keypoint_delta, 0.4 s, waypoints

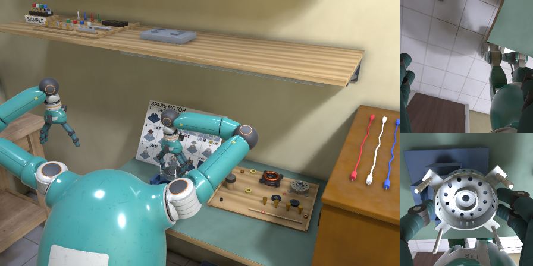R -112 839 1284, 1 100 0, 88 -1 -47, 73, tips 0 -47 146, 12 43 147, -12 43 147. L -565 721 1312, 0 100 0, 98 0 -22, 126, tips 0 75 145, 12 -74 147, -12 -74 147. Camera 1815, 0 46 89, 100 0 0

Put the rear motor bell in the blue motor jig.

R464512501512499495484500504t500517498i500486499m500486499 L500499500500501500500501500
